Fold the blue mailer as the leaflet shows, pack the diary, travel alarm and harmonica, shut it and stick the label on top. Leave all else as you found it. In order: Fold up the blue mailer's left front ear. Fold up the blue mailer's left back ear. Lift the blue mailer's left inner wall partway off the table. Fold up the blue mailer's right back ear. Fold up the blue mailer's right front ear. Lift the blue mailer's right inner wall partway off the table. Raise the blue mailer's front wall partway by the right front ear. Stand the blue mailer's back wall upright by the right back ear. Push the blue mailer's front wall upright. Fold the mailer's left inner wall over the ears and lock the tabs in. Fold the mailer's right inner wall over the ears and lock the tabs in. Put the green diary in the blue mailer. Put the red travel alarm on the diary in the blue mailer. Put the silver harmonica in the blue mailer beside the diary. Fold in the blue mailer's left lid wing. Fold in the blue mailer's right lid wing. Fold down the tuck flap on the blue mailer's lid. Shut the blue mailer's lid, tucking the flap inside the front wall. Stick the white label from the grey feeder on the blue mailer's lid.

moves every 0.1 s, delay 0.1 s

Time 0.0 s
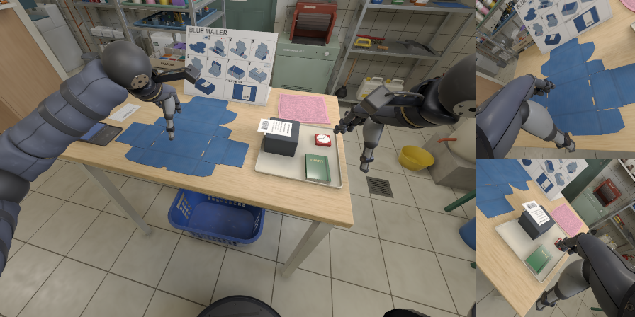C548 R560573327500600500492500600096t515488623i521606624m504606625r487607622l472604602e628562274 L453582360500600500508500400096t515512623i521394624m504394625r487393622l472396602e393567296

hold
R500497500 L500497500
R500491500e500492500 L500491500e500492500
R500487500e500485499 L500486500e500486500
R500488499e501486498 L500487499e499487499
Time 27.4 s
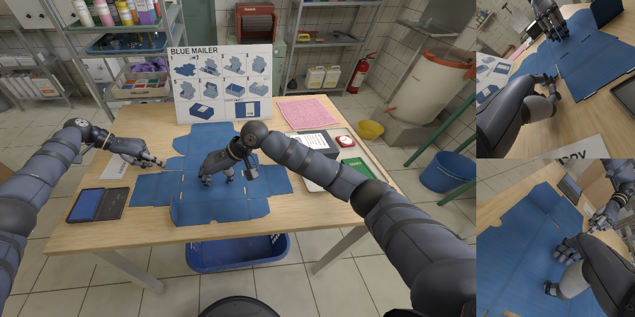C548 R482628342499600509400499491045t514517624i520578625m504577625r488578622l472580610e574596307 L415634363521598502403521491000t533422594i529387620m506460564r490462559l478463554e390584288

hold
L500501501499500502500
L501501502499500504500i501503502
L504501502
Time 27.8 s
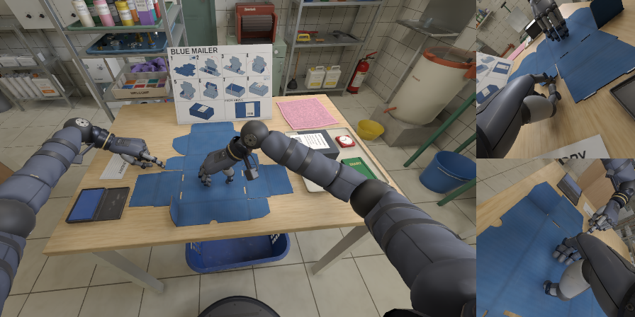C548 R482628342498600509400499491045t514517624i520578625m504577625r488578622l472580610e574596307 L415634363519598502402519491000t533422594i528388620m506460564r490462559l478463554e389584287

L507502502i500504502
L506503502500500501500i500504502
L504503502
L503500502500500500500i500501500
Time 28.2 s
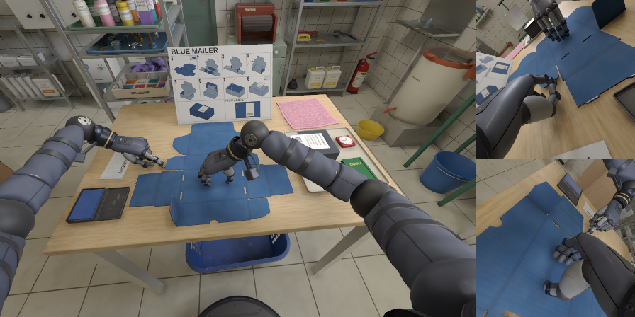C548 R482628342499600509400499491046t514517624i520578625m504577625r488578622l472580610e574596307 L417633363518598502402518491000t533422594i529392622m506460564r490462559l478463554e389584287

L503497502500500498500i500501500
L504493502500500497500
L504491502500500496500i500498499
L506490502500500495500
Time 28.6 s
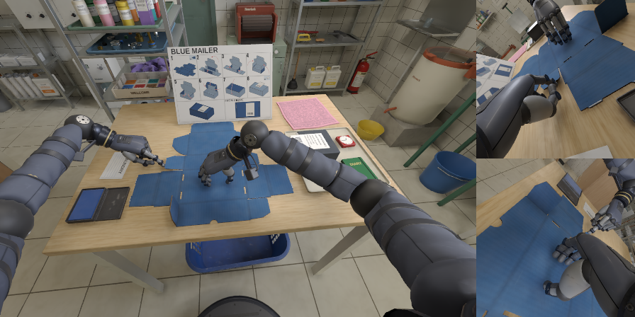C548 R482628342499600509400499491046t514517624i520578625m504577625r488578622l472580610e574596307 L418631363521598502403521491000t533422594i529396623m506460564r490462559l478463554e389584287

L506492502500500495500i499496499
L496499501500500499500i499495498
L486508501500500504500i499494498
L487516501499500505500i500494498
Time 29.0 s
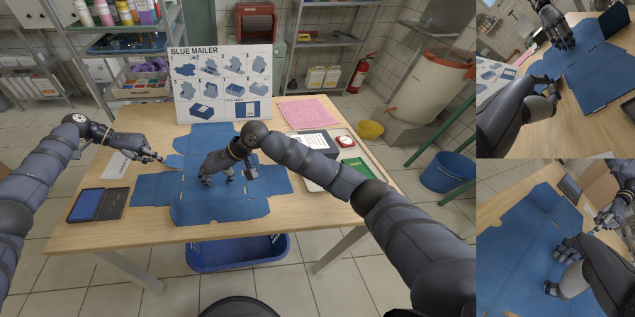C548 R482628342499600509400499491045t514517624i520578625m504577625r488578622l472580610e574596307 L417629363525597502403525491000t533422594i528393622m506460564r490462559l478463554e389584287

L494520501499500503500i501497499
L499515501i501500500
L499506501500500501500
hold
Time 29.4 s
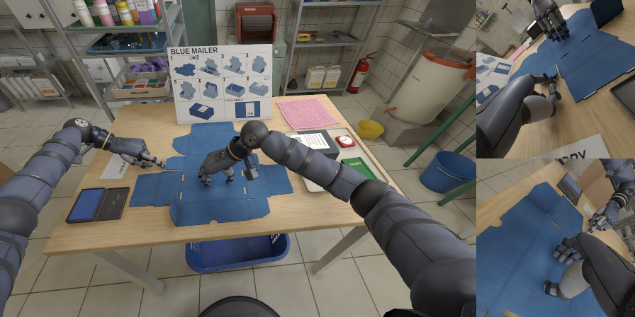C548 R482628342499600509400499491045t514517624i520578625m504577625r488578622l472580610e574596307 L415634363521598502403521491000t533422594i529388621m506460564r490462559l478463554e390585288

Li500502501
L501503501i500503501
L506504502500500499500e500499500
L510504503500500496500
L509502502500500493500i500502501
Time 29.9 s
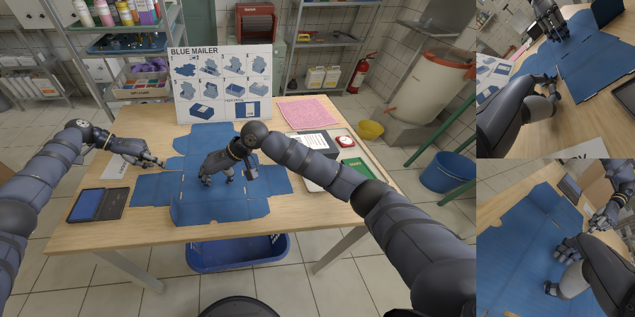C548 R482629342499600509400499491045t514517624i520578625m504577625r488578622l472580610e574596307 L416635363523597502403523491000t533422594i529390621m506460564r490462559l478463554e390585288

L509498502501500491500
L512491503501500492500
L517484504500500494500i501496499
L525482504500500498500i501491497
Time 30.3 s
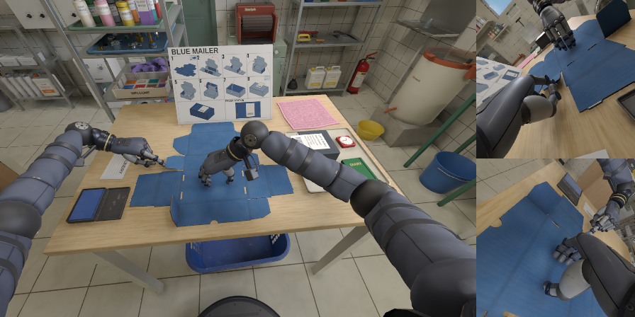C548 R482629342499600509400500491046t514516624i520577624m504577625r488578622l472580610e575596307 L420632363534594503406534491000t533422594i528400624m506460564r490462559l478463554e391586288

L531483505500500503500i501491497
L533487505499500510500i500494498
L535493505498500515500i500495498
L534500505498500516500
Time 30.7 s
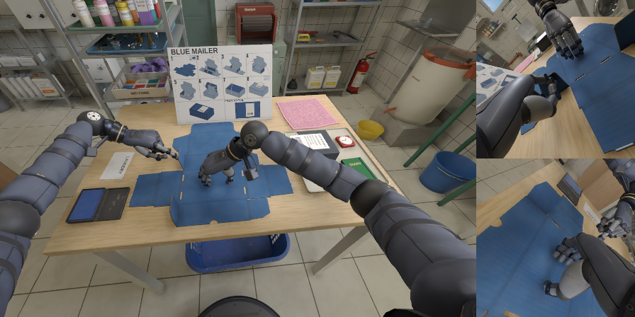C548 R482629342499600509400499491046t514517624i520578625m504577625r488578622l472580610e574596307 L433625365526597502404526491000t533422594i529390622m506460564r490462559l478463554e391586288

L529507504499500515500e507493510
L522513504499500512500
L515516503499500509500
L507512502
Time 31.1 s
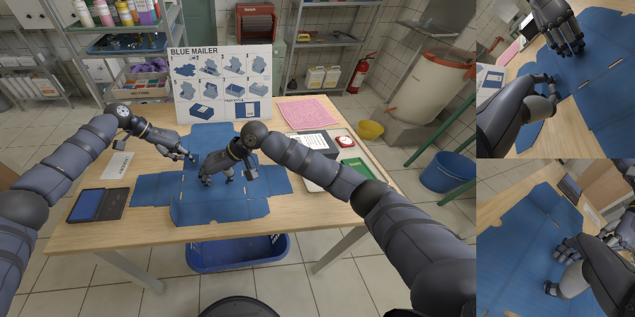C548 R482629342498600509400499491045t514517624i520578625m504577625r488578622l472580610e574596307 L443628366506600500401506491000t533422594i529388620m506460564r490462559l478463554e394583292

L502502502i500501500
L500489501500500499500
L497473501500500497500i499502501
L486463501500500495500
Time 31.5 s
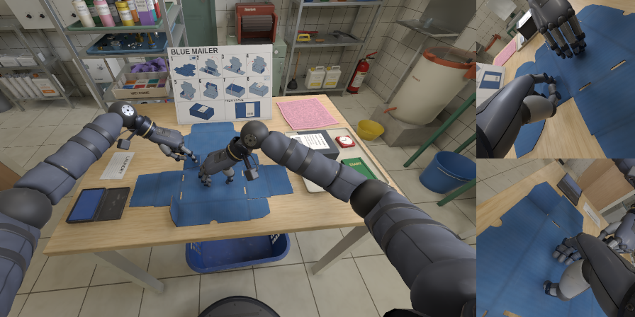C548 R482629342499600509400499491045t514517624i520578625m504577625r488578622l472580610e574596307 L444626366505600501401505491000t533422594i529389620m506460564r490462559l478463554e395583293

L475462499501500493500i500501501
L465476493501500493500
L457493485500500494500
L450503480499500495500e474499474
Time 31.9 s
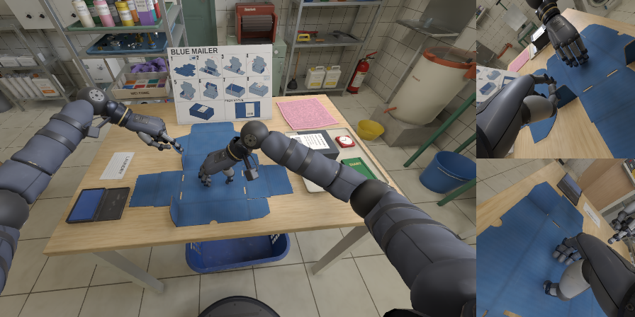C548 R482629342498600509400499491045t514517624i520578625m504577625r488578622l472580610e574596307 L433613363514599502401514491000t533422594i529390621m506460564r490462559l478463554e388579289

L447505478500500496500e474498472
L448507478500500497500e478498473
L452509479499501497500e483497478
L457518482499503498500e490501485
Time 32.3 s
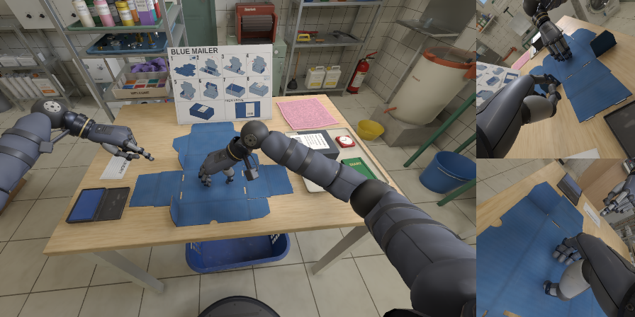C548 R482629342499600509400499491045t514517624i520578625m504577625r488578622l472580610e574596307 L411615353520598502402520491000t533422594i529390621m506460564r490462559l478463554e378579278

L463528485499505499500e497505492
L469533488499507499500
L474532490500507500500
L485521494500504500500
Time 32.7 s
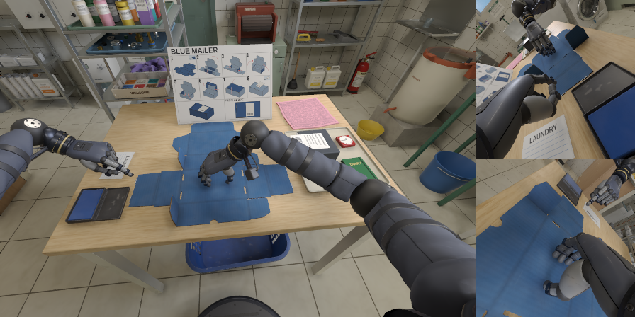C548 R482628342499600509400499491045t514517624i520578625m504577625r488578622l472580610e574596307 L396625346523597500403523499000t533422594i529390621m506460564r490462559l478463554e376580274

hold
hold
hold
hold
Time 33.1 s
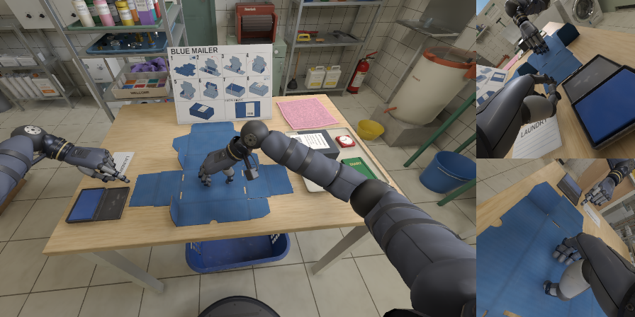C548 R482628342499600509400499491045t514517624i520578625m504577625r488578622l472580610e574596307 L394629345523597500403523501000t533422594i529390621m506460564r490462559l478463554e377581275

hold
L500500502
hold
L500501502
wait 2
L503511502500501503500
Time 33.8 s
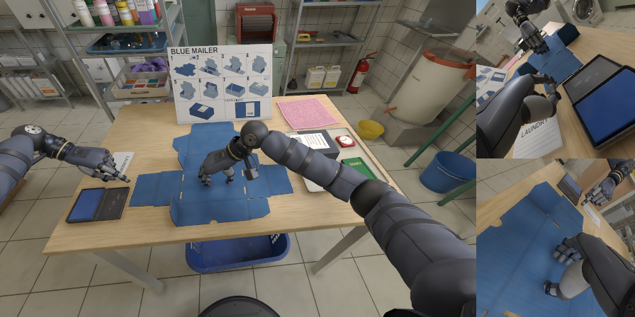C548 R482628342499600509400499491045t514517624i520578625m504577625r488578622l472580610e574596307 L394629345522597500403522501000t533422594i529390621m506460564r490462559l478463554e377581275

L505520503500501506500
L507516503
L506506502
L504503501
